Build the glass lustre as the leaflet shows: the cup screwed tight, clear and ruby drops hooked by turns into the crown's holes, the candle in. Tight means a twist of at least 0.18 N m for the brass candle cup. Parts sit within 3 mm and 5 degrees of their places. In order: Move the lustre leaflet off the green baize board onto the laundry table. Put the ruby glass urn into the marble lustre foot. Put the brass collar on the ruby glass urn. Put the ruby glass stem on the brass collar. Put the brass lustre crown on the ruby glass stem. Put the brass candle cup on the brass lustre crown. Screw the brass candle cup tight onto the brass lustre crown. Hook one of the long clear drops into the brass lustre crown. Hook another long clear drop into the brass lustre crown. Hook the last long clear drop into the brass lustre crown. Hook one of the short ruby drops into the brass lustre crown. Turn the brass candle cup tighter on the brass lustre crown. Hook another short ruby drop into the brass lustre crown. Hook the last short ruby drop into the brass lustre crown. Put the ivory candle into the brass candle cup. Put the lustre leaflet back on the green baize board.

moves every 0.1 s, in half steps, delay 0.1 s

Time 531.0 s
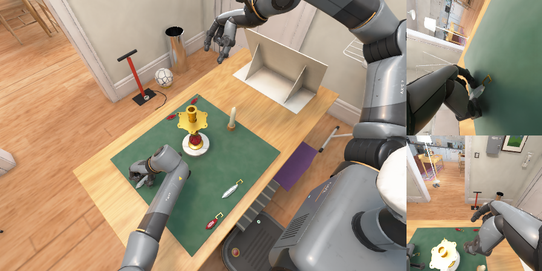C557 R503584376459588474458507590033t517513623i527580625m506544575r487540567e616576368 L431685314475586456586499449010t517472608i526434609m506456575r487460566e458625233

Lt500499500i500505500
Lt500503500i500505500
Li500505500
Lt500501500i500501500
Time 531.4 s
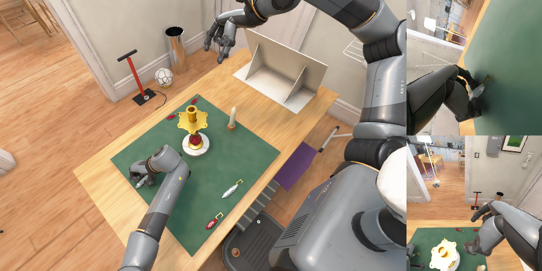C557 R503584376459588474458507590033t517513623i527580625m506544575r487540567e616576368 L431686314475586456586499449008t517472608i525440609m506456575r487460566e458625233

Lt500497499i500501499m500500499r500500499
Lt500495498i500502498m500500497r500500497
Lt500496499
Li500503499m500500497r500500497
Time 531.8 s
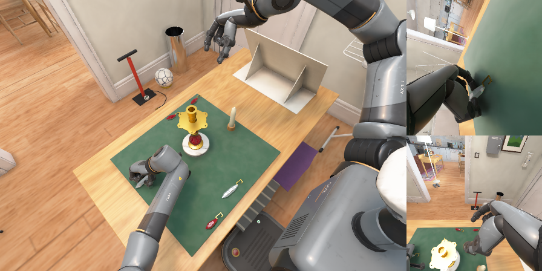C557 R503584376459588474458507590033t517513623i527580625m506544575r487540567e616576368 L431686314475586456586498449006t517471607i525441608m506456573r487460565e458625233

Lt501499500i500502500m500500497r500500497
Lm500500497
L500498500r500499498
L500486500
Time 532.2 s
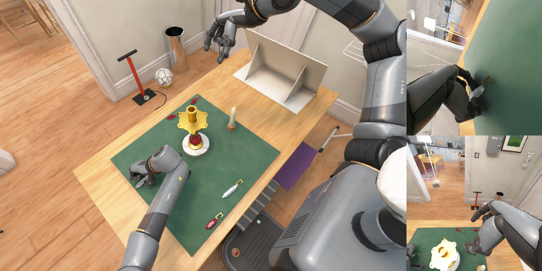C557 R503584376459588474458507590033t517513623i527580625m506544575r487540567e616576368 L431686314475586456586498449006t517471608i525441608m506456569r487460561e458625233

L500472500
L500464500
L500466500
L500478500
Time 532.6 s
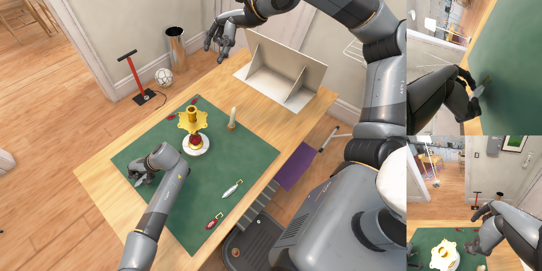C557 R503584376459588474458507590033t517513623i527580625m506544575r487540567e616576368 L431680314475586456586498449006t518471608i525441609m506456569r487459560e457623233

Le499488504
hold
hold
hold
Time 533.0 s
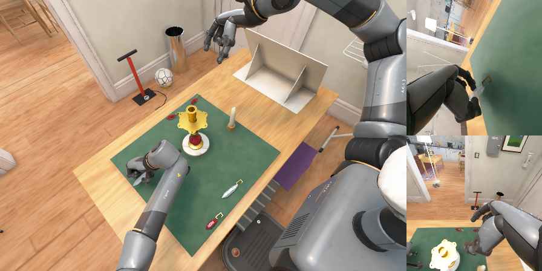C557 R503584376459588474458507590033t517513623i527580625m506544575r487540567e616575368 L431678314475586455586498449006t518471608i525441609m506456569r487459560e457621233

hold
R498508499505502493500 L513496499493508500500
R498518499509504484500 L530492499485516497500
R496530495517508473500 L552488500475530494500
R495538494521512463500 L570484498463542493500
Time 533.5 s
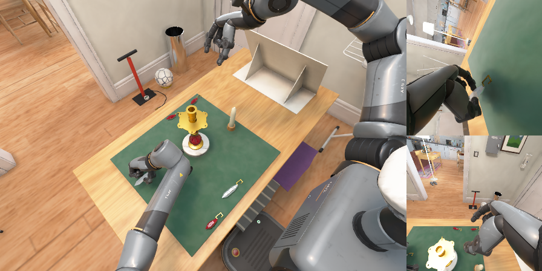C557 R503586376464590477460507591033t517513623i527580625m506544575r487540567e614574368 L434677314474584452583495445006t518471608i525441609m506456569r487459560e457620233

R495544494523512460500 L578482497454550492500
R493544495522510459500 L578480497450554491500
R497536498516510467500 L571482494447558492500t500497499i500504498r500500501
R497524498511506478500 L559486493444560492500
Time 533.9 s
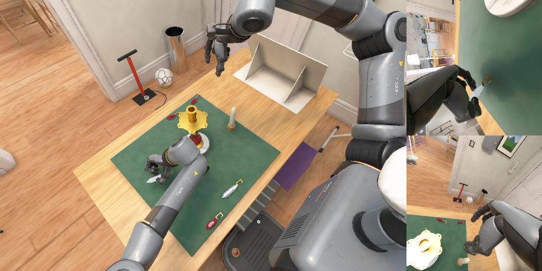C557 R503595375490599494469502595033t517513623i527580625m506544575r487540567e602569365 L449673313458568440558470424006t518471608i525441609m506456569r487459560e458617237

R498512499507502490500 L549488493446558493500m500499499r500500499e504476525
Re495494494 L541490495445558495500t500496499i500504499m500499498e505474528
L529490494445556495500r500499498
R501500498500500500500 L523492495446556496500m500500498
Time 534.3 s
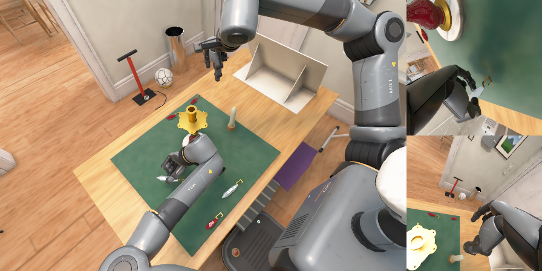C557 R503599376500600500472500596033t517513623i527580625m506544575r487540567e598568363 L459670311433545441521436426006t517471608i525442609m506456568r487459560e459612243

L518496496445556498500t501497499i500503499m500501500
R500500500 L513496499444556497500m500500501r500501501
L510494503442556495500m500500502
L509494504442554498500i500503498
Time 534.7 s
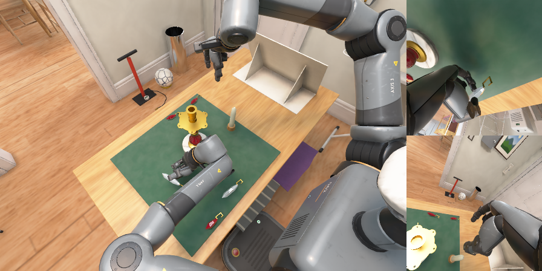C557 R503599375500600500472500596033t517513623i527580625m506544575r487540567e598567363 L463668311412526460494410456005t517471608i525442609m506456567r487458559e460609248

L510494507442554498500e517460534
L507494510441552497500r500500501e520452537
L508492513439550496500e518464533
L510492517439550496500t501496499i500504498m500500499r500500499e525458537
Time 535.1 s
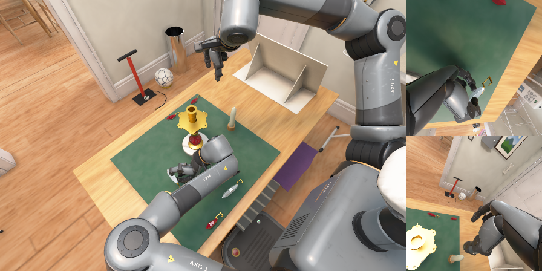C557 R503599375500600500472500596033t517513623i527580625m506544575r487540567e598567363 L464666314402516489484401504006t517471608i525442609m506456568r487459560e463602254

L514488522439550496500m500500498r500499498e531456542
L520484527436548496500e540450548
L525482530435546495500e547448551
L530478534435544495500m500500499r500500499e554448551
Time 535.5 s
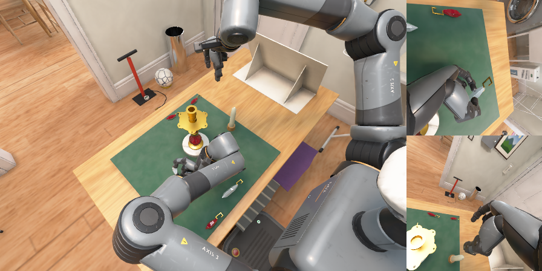C557 R503599375500600500472500596033t517513623i527580625m506544575r487540567e598567363 L467664319404520518492416553005t517470608i525442609m506456566r487458559e470593263

L538472540435544495500e565448554
L545466544434542492500e578446553
L547464544439536493500e581452548
L549466542445530495500e580460543
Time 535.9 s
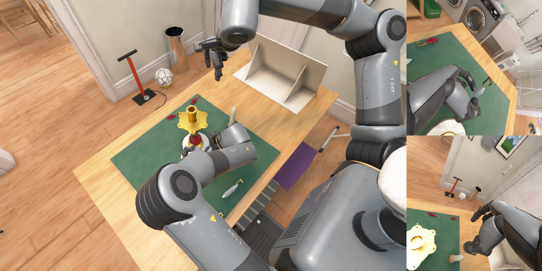C557 R503599376500600500472500596033t517513623i527580625m506544575r487540567e598567363 L475659328414537534513451586005t517470608i525442609m506456566r487458558e484581274

L537472531459522495500e560474530
L523482519475514497500e540482516
L510492510488508499500e523492509
Lt502498499i500503499m500500501r500500501
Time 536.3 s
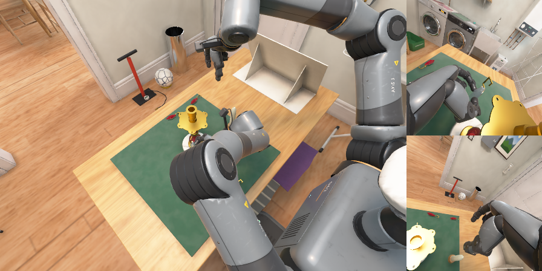C557 R503599376500600500472500596033t517513623i527580625m506544575r487540567e598567363 L483653335421551534527480594005t517470608i525442609m506456566r487458558e497574281

Lm500500502r500500502
Lt501497499
L500500500500500500500m500500502r500501502
hold
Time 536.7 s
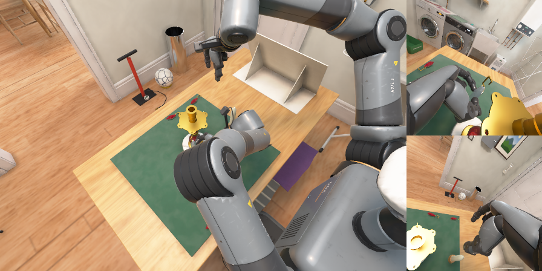C557 R503599376500600500472500596033t517513623i527580625m506544575r487540567e598567363 L483653336421551534528481594006t518471608i525442609m506456567r487458560e498574281

hold
L499500502
L498500506502498501500
L499500509502496501500
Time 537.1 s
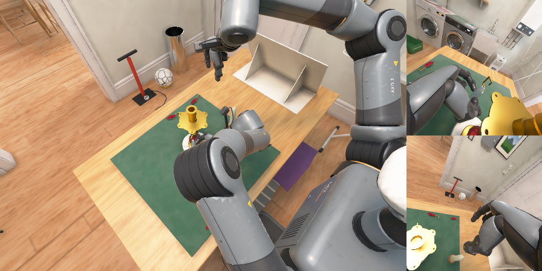C557 R503599376500600500472500596033t517513623i527580625m506544575r487540567e598567363 L483653336421551534528481594006t517471608i525442609m506456568r487459561e498574281

L497500510502496501500
L497500510
L497500510501498498500
L499498512
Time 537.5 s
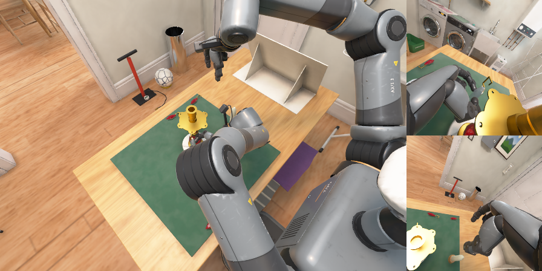C557 R503599376500600500472500596033t517513623i527580625m506544575r487540567e598567363 L483653338420550533526481594006t517471608i525442609m506456568r487459561e499576283

L499498512
L499500512502500501500
L500502510
L501504506
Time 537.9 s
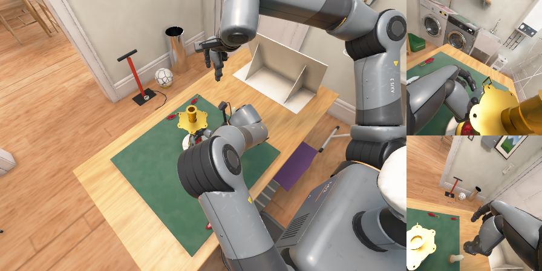C557 R503599376500600500472500596033t517513623i527580625m506544575r487540567e598567363 L482653340420551532525480595006t517471608i525442609m506456568r487459561e499577284

L500506503
L500506500
L500506500
hold
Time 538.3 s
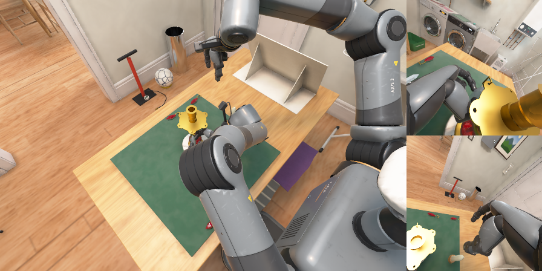C557 R503599376500600500472500596033t517513623i527580625m506544575r487540567e598567363 L483655341420550533526480594006t517471608i525442609m506456568r487459561e499578285

hold
hold
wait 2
L501504498
L500510500t501498499i500502498
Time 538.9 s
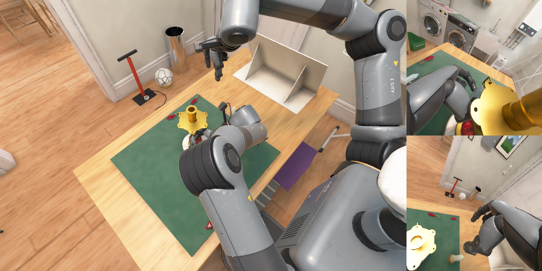C557 R503599376500600500472500596033t517513623i527580625m506544575r487540567e598567363 L483655341420550533526480594006t517471608i525442609m506456568r487459561e499578285

Lt500499500i500501500
Lt500501500i500499500
Lt500502500i500499500
Lt500502500i500498500
Lt500503500i500497500
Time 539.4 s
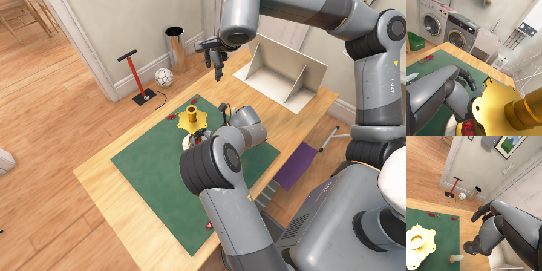C557 R503599375500600500472500596033t517513623i527580625m506544575r487540567e598567363 L483656341420550533526480594007t517472608i525441609m506456568r487459561e499579285

Lt500503500i501495500m500500501r500500501
Lt500500499i501495500m500500503r500500503
Lt500498500m500500505r500501504
Lt500498500r500501504
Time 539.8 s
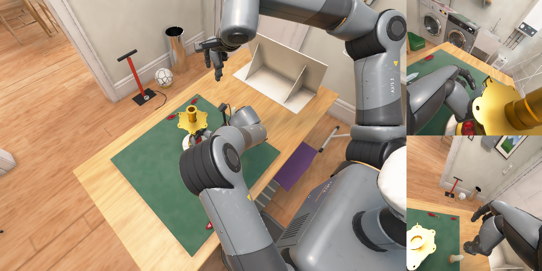C557 R503599376500600500472500596033t517513623i527580625m506544575r487540567e598567363 L483656341420550533526480594013t517475608i525436609m506456570r487459562e499579285

L500500497m500500503
L501498496499510502500
L502496497496524502500m500500501
L502494494495540504500r500500501e496468475
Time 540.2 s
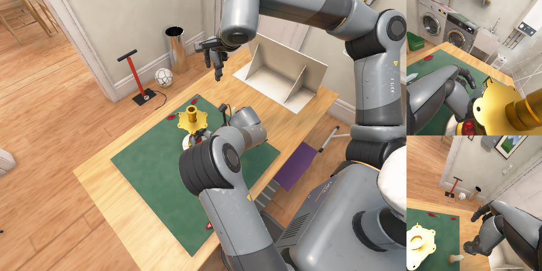C557 R503599376500600500472500596033t517513623i527580625m506544575r487540567e598567363 L483656341421550535528480594012t517473608i526435609m506456574r487460566e499578285

L501496491495548504500
L503496492496544502500
L501498496498532503500
L498500499499516502500
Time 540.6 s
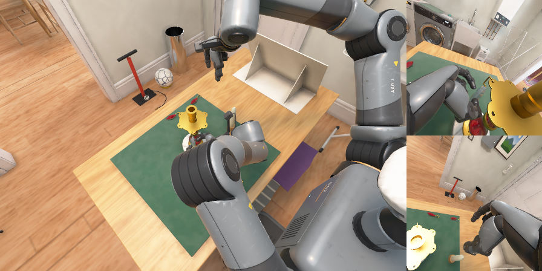C557 R503599375500600500472500596033t517513623i527580625m506544575r487540567e598567363 L484655341434550556556484581012t517473608i526435609m506456574r487460567e497572279

hold
hold
L500498500500500500500
hold
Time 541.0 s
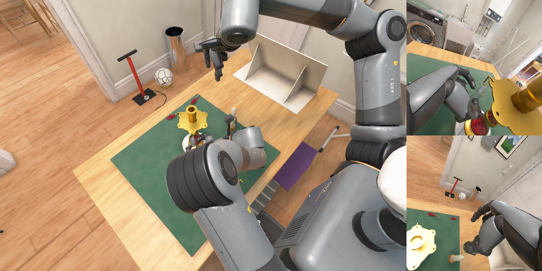C557 R503599376500600500472500596033t517513623i527580625m506544575r487540567e598567363 L483656341438550560562485577012t517473608i526435609m506456574r487460567e496570277

L501500498
hold
hold
L499500502500502500500
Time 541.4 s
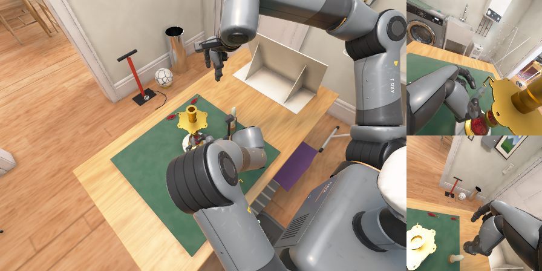C557 R503599376500600500472500596033t517513623i527580625m506544575r487540567e598567363 L484655341438550560562485577012t517473608i526435609m506456574r487460567e496570277

L497500500500504500500t500497500i500503500
Lt500495500i500505500
Li500505500
Li500505500
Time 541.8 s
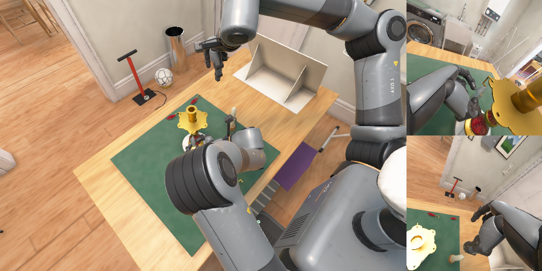C557 R503599375500600500472500596033t517513623i527580625m506544575r487540567e598567363 L483655341439550561563485576007t517470608i525438609m506456574r487460567e496570277

Li500505500
Lt500499500i500505500
Lt500501499i500501499
Lt500499498i500501498m500500498r500499498
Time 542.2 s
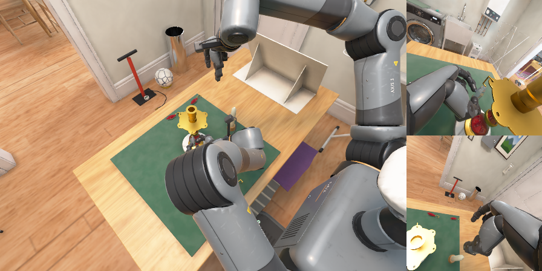C557 R503599376500600500472500596033t517513623i527580625m506544575r487540567e598567363 L483655341439550561563485576004t517469608i525443610m506456574r487460567e496570276

Lm500500497r500500497
Lt501496499i500503499m500500497r500500497
Lm500500497r500500497
L500500500500492500500
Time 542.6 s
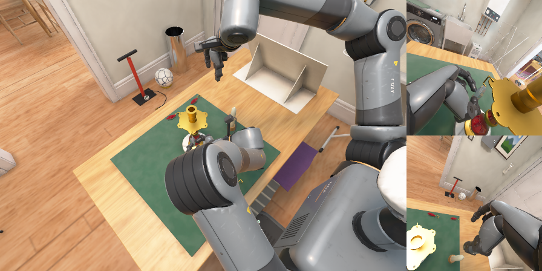C557 R503599376500600500472500596033t517513623i527580625m506544575r487540567e598567363 L483655341439550561563485576004t517469607i525443609m506456571r487460564e496570277

L502500501500484500500m500500498r500499498
L503500502500474500500
L505500503500468500500t500497499
L505500503500472500500
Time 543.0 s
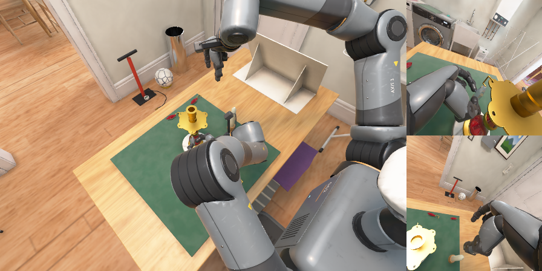C557 R503599375500600500472500596033t517513623i527580625m506544575r487540567e598567363 L483655341431550552552485584004t517469608i525443609m506456569r487459561e497572279

L502502501500480500500
L500500500500490500500
L500500500
hold
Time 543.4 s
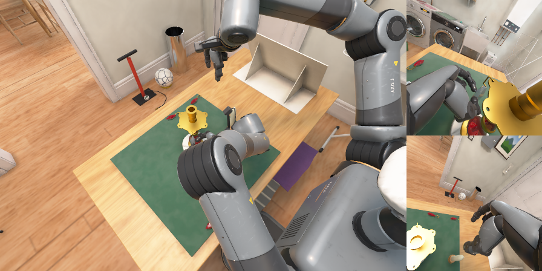C557 R503599376500600500472500596033t517513623i527580625m506544575r487540567e598567363 L484655341425550543541485590004t517469608i525443609m506456569r487459561e499576283

hold
hold
L503500500500494500500
L506500499500490500500t501498499
L506500499500492500500t500499500i500501500
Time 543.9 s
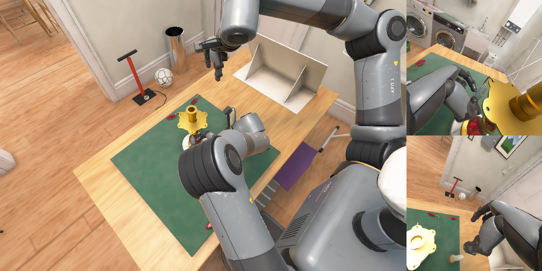C557 R503599375500600500472500596033t517513623i527580625m506544575r487540567e598567363 L484655341424550541539485591004t517469608i525443609m506456569r487459561e499576284

Lt500501500i500499500
Li500498500
L500500500t500503500i500497500
Lt500505500i501493500m500500502r500501502
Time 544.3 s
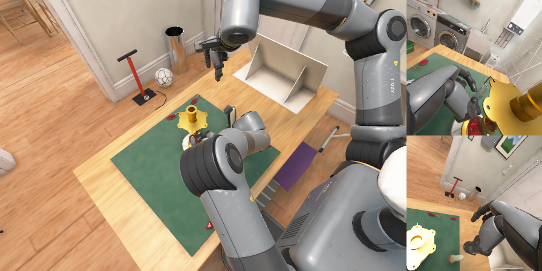C557 R503599376500600500472500596033t517513623i527580625m506544575r487540567e598567363 L485656340423550539536485592005t517470608i525442609m506456569r487459561e500577284

Lt500503500m500500504r500501504
Lm500500505
Lr500500503
Lt500499500
